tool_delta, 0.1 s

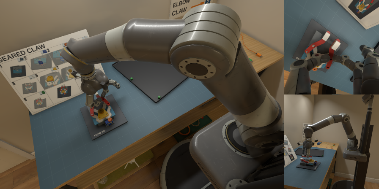R -215 591 425, 2 100 7, 47 -7 88, 6, tips 0 -17 158, 30 95 176, 0 12 161, -30 95 176. Base. Camera 1474, -3 80 60, 100 4 0

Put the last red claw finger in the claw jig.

R500500504500498501494t500508496m500487493r500500500 B500500500
